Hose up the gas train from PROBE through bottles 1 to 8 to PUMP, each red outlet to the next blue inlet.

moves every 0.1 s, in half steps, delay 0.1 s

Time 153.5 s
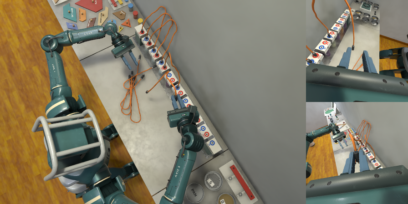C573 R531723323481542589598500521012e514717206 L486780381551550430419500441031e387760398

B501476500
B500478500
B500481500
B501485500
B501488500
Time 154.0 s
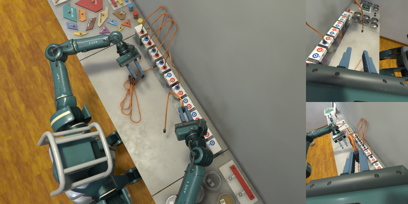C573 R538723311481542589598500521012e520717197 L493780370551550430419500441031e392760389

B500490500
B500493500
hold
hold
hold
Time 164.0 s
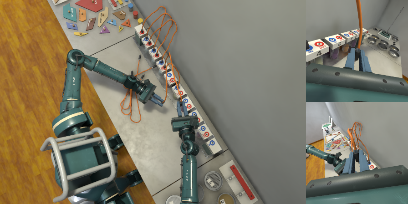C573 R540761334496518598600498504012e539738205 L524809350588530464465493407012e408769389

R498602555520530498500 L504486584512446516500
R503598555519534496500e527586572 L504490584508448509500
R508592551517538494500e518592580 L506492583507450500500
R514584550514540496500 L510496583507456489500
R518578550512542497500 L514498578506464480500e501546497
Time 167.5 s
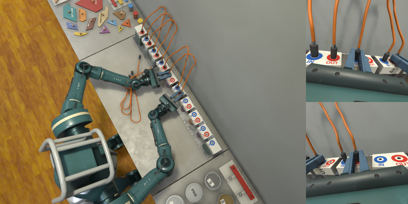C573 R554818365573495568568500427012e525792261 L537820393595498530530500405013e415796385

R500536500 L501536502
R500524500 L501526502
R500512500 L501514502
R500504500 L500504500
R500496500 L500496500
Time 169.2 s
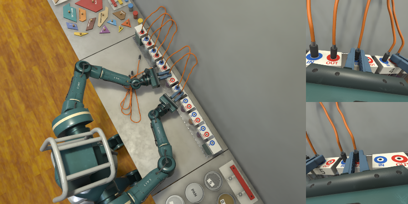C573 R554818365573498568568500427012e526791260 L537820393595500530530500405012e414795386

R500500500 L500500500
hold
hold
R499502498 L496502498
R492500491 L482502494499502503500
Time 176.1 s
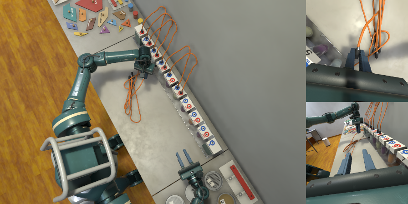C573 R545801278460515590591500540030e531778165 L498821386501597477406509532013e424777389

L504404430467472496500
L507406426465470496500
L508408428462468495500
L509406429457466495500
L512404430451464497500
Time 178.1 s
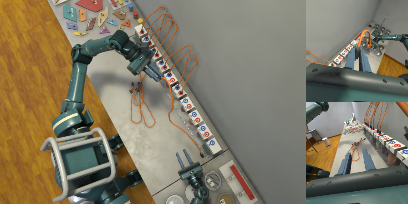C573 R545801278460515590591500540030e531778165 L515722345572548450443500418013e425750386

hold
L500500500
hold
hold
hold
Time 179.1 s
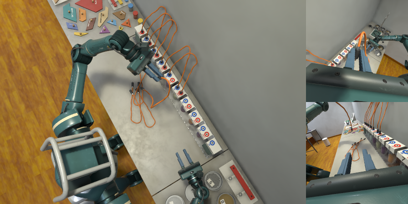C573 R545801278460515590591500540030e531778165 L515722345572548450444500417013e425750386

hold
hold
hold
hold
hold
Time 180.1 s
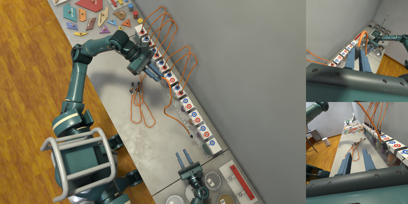C573 R545801278460515590591500540030e531778165 L515722345572548450444500417013e425750386

hold
hold
hold
hold
hold
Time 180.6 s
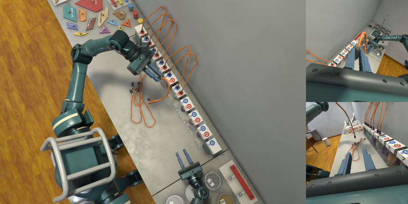C573 R545801278460515590591500540030e531778165 L515722345572548450444500417013e425750386

hold
hold
hold
hold
hold
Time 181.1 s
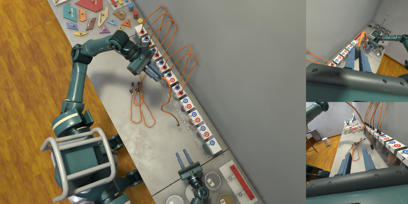C573 R545801278460515590591500540030e531778165 L515722345572548450444500417013e425750386

hold
hold
hold
hold
hold
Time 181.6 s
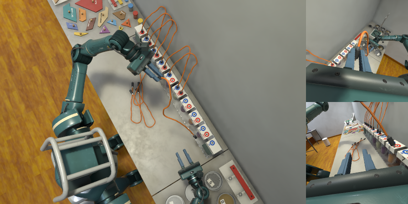C573 R545801278460515590591500540030e531778165 L515722345572548450444500417013e425750386

hold
hold
hold
hold
hold
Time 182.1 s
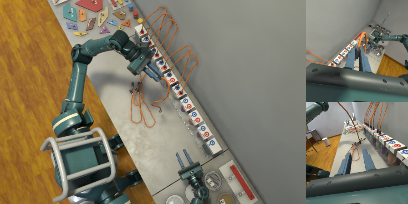C573 R545801278460515590591500540030e531778165 L515722345572548450444500417013e425750386

hold
hold
hold
hold
hold
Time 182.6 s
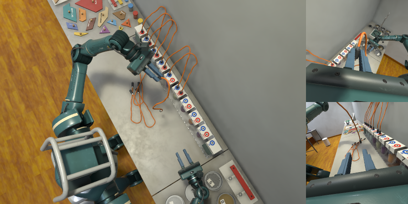C573 R545801278460515590591500540030e531778165 L515722345572548450444500417013e425750386

hold
hold
hold
hold
hold
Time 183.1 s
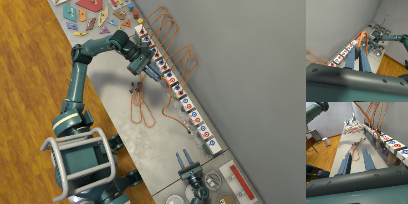C573 R545801278460515590591500540030e531778165 L515722345572548450444500417013e425750386

hold
hold
hold
hold
hold
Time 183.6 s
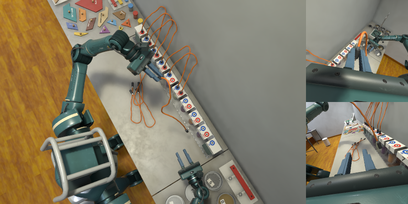C573 R545801278460515590591500540030e531778165 L515722345572548450444500417013e425750386

hold
hold
hold
hold
hold
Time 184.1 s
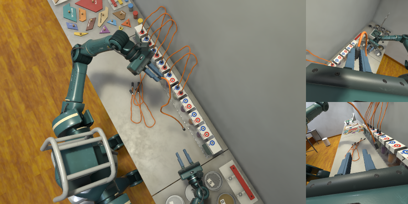C573 R545801278460515590591500540030e531778165 L515722345572548450444500417013e425750386

hold
hold
hold
hold
hold
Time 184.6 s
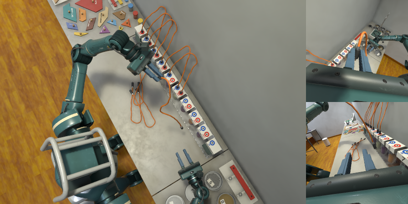C573 R545801278460515590591500540030e531778165 L515722345572548450444500417013e425750386

hold
hold
hold
hold
hold
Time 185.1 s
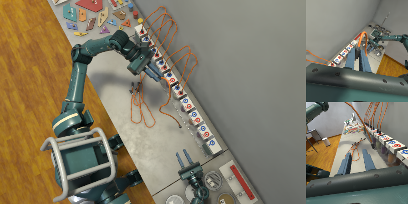C573 R545801278460515590591500540030e531778165 L515722345572548450444500417013e425750386

hold
hold
hold
hold
hold
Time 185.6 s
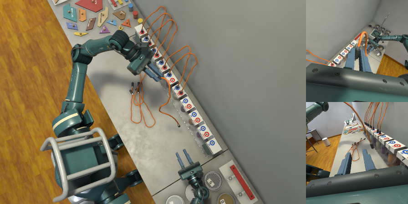C573 R545801278460515590591500540030e531778165 L515722345572548450444500417013e425750386

hold
hold
hold
hold
hold
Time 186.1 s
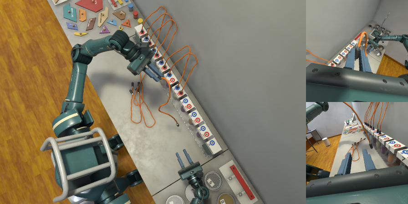C573 R545801278460515590591500540030e531778165 L515722345572548450444500417013e425750386

hold
hold
hold
hold
hold
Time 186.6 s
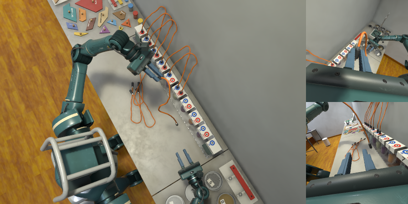C573 R545801278460515590591500540030e531778165 L515722345572548450444500417013e425750386

hold
hold
hold
hold
hold
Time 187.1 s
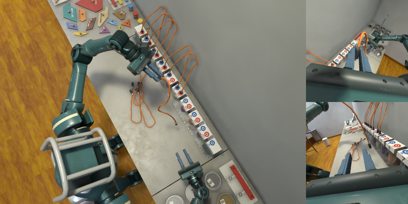C573 R545801278460515590591500540030e531778165 L515722345572548450444500417013e425750386

hold
hold
hold
hold
hold
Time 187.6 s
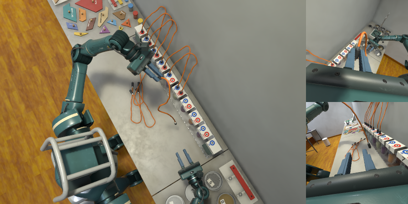C573 R545801278460515590591500540030e531778165 L515722345572548450444500417013e425750386

hold
hold
hold
hold
hold
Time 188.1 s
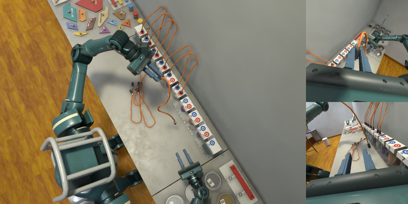C573 R545801278460515590591500540030e531778165 L515722345572548450444500417013e425750386

hold
hold
hold
hold
hold
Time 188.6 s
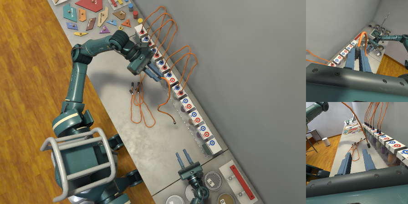C573 R545801278460515590591500540030e531778165 L515722345572548450444500417013e425750386

R504512519502500496500
R509524539504500491500
R512538563504500488500
R512550582507500484500
R506550592507502484500
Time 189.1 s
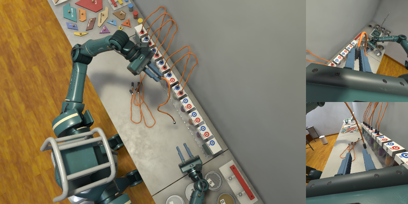C573 R547809291461515591591490541030e537784177 L515722345572548450444500417013e425750386

R501544591505502485500e527530575
R495530573
R491518550501502497500
R492508526501502497500
hold
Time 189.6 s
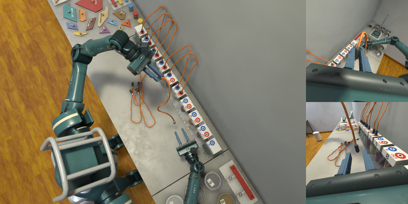C573 R546816309463515592590482540030e541790191 L515722345572548450444500417013e425750386

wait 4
R502498499
hold
hold
hold
R493506511504500502500
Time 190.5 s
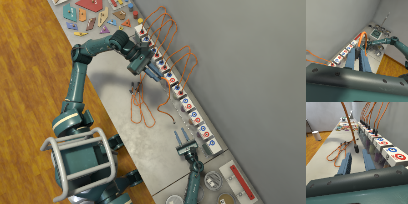C573 R546816308463515592590482539030e541790191 L515722345572548450444500417013e425750386

R487510524507500503500
R486510532507500503500
R487508533
R485506533
R485504533503500501500
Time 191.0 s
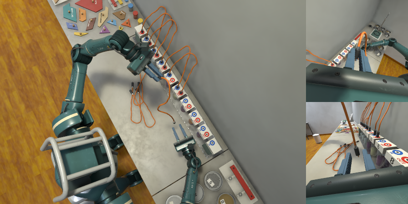C573 R542818317462511592590482539030e541795197 L515722345572548450444500417013e425750386

R489504528
R494504520
R496500512
R497500507
hold
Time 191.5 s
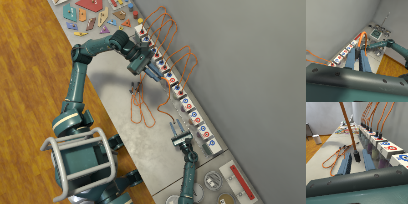C573 R541819321462510592590482539030e541797201 L515722345572548450444500417013e425750386

hold
R500500500500500500470
hold
hold
hold
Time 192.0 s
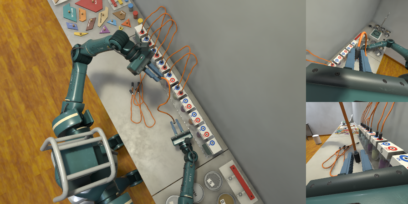C573 R540819322463510592590482539013e541797201 L515722345572548450444500417013e425750386

hold
hold
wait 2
R502496503496506500500 L501514506496500498500
R505490509492514498500 L506532513492498495500
R508484516487522498500 L509554523488496491500
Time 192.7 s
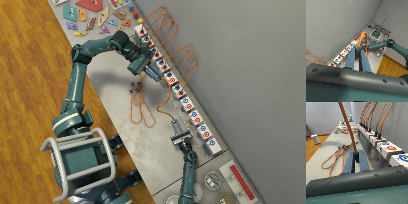C573 R541818323467513594592483535012e542795201 L515726346574545450444498417013e423753387

R510478520483530499500 L511572531484496489500
R510474524481536500500 L514586536484496489500
R508472525480538502500 L517594536484494489500
R507472526481540504500 L520600537485490486500e442548500
R509472527485544507500e507410550 L522606540488486484500
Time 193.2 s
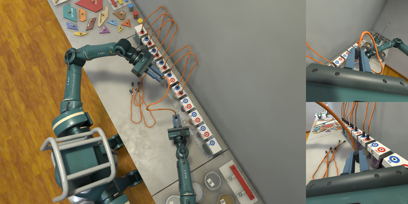C573 R543810330503530595599488500012e546774206 L520753356582526450450492414013e408769389

R509474527491546508500e500434551 L524610544492482484500
R509478527494548509500e497458558 L530614545495476484500
R513480529501548506500 L532612549497470483500
R518482534512548504500 L533610550499466482500
R527488537521548499500 L533612555500462484500
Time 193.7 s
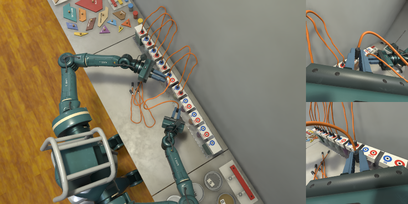C573 R547804338543529586590496457012e546766222 L528784369596510473473495404013e400780388

R536494541526548493500 L534608557499458487500
R539504542526542489500 L535598554498456489500
R541514541524534486500 L536588548499456491500
R542526538520524486500 L538574540503456493500
R537532534514516489500 L538564533503458498500
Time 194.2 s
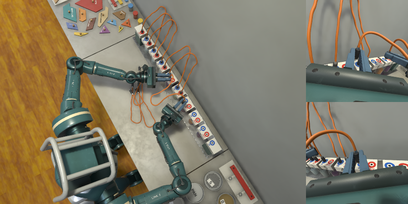C573 R557807349569507572572500431012e540783241 L537808381600502509510497401013e410789387

R527530526508510493500 L532548523504468502500
R519524516504504495500 L523532512504478502500
R510514508 L512514504503488501500
hold
hold
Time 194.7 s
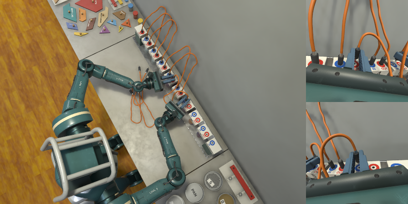C573 R562812353572501569569500428012e536789246 L542816385596503528528500404013e419792386

hold
hold
hold
L500498500
L502498499
L502498499
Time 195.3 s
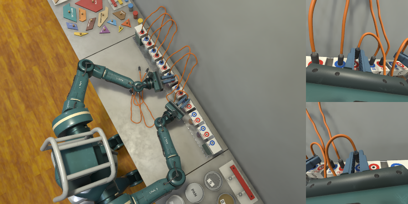C573 R561812353572502569569500428012e536789246 L542815385596503527527500404013e419792386

hold
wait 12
R499506503 L500506500
R499512503e497500507 L498512501
R498514501 L498516501
R500512500 L500516500
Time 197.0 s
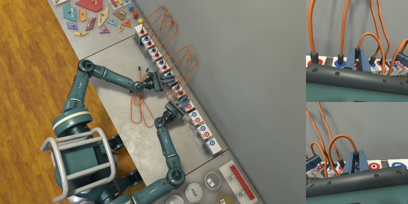C573 R561814353572501569569500428012e536789247 L542817385596503527527500404013e419793386

R502516499 L500514500
R500518500 L500516500
R500520500 L500524500500500500500
R500526500 L501532502
R500534500 L503536501
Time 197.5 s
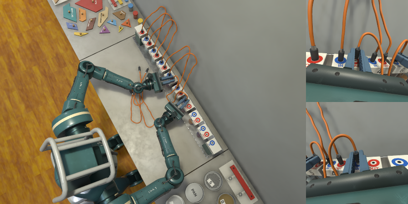C573 R561817353572500569569500428012e535791247 L541819385596500527527500404013e419796385

R500538500 L501544502
R501542502 L501548502
R501538502 L501550502
hold
R501536502 L501548502
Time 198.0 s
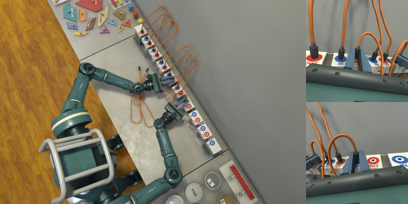C573 R561818353572497569569500428012e534793248 L542820385596496528528501404013e420798385

R501526502 L501536502
R501514502 L500524500
R501504502 L500514500
R500496500 L500508500
R500494500 L500506500
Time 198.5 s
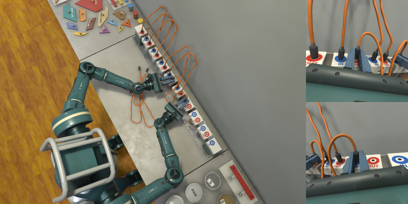C573 R561818353572501569569500428012e535792247 L542820385596500527527500404013e419796385

hold
hold
L500494500
L499482498
L499474498
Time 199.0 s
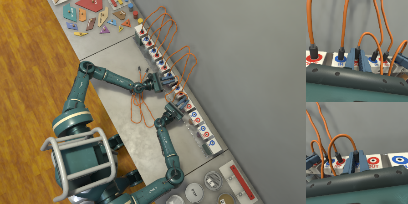C573 R561818353572502569569500428012e535791247 L542819385596502527527500404013e419794386

L498478501
L498486501
L499494498
hold
hold
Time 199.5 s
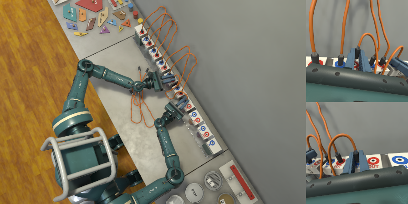C573 R561818353572502569569500428012e535791247 L542815385596502527527500404013e418793386

hold
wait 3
L496504500503500486500
L493508500508500474500
L493508497505500481500
L496504498
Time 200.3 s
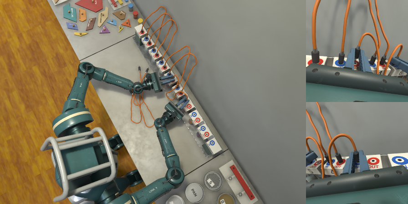C573 R561818353572502569569500428012e535791247 L541816385596490527527500404013e418799384

L499506498
L500512500
L500516500
L499516498
L497522499500500500500
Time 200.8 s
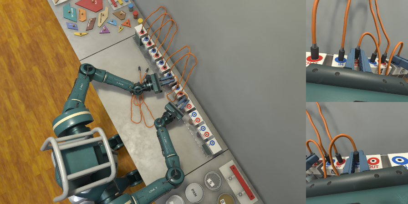C573 R561818353572502569569500428012e535791247 L541819384596488527527500404013e419800384

L497528499
L498534501
L498540501e505504497
L498540501
L498544501
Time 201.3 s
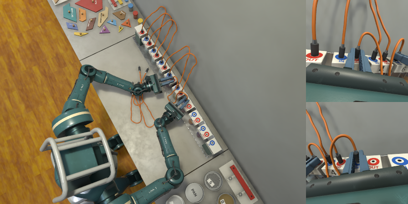C573 R561817353572501569569500428012e535791247 L541820384595486527527501404013e420801383

hold
L498540501
L498530501
L498518501
L498508501
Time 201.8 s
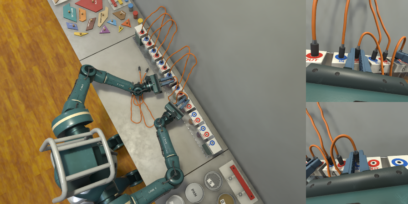C573 R561816353572500569569500428012e535791247 L541820384595487527527501404013e420801383

L498500501
hold
L497498499
hold
hold
L497486499
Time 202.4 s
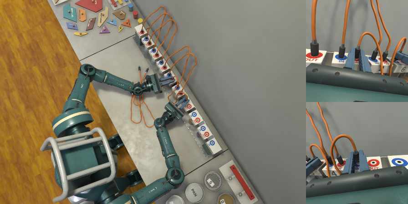C573 R561816353572501569569500428012e535791247 L541820384596489527527500404013e419800384

L497476499
L497466499
L497470499
L500488500
hold
